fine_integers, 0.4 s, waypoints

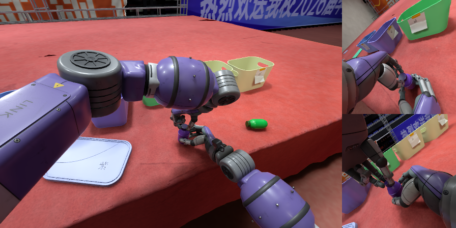R 590 65 42, 16 91 -39, 99 -17 1, 37, tips 15 20 124, 21 72 125, 4 72 125, -13 66 121. L 585 71 95, 0 1 -100, -30 -96 -1, 17, tips 15 -30 124, 26 -65 126, 6 -59 123, -10 -43 56. Camera 183 20 476, 76 19 -63, 24 -97 0
59012,6474,4225,-16453,-13899,-10974,3700,1524,2004,12400,2092,7209,12522,373,7198,12507,-1269,6649,12139,58542,7055,9493,-30982,4693,-59,1675,1467,-3012,12420,2565,-6468,12604,595,-5905,12333,-987,-4325,5568

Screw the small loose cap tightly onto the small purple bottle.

58961,6401,3801,-16539,-13914,-10898,2228,1462,5812,10996,2012,4942,11827,488,5862,12102,-1157,6060,11958,58745,7184,9291,-27101,15848,-42,172,1928,-5241,11683,2170,-4674,12013,590,-5525,12166,-985,-4329,5560
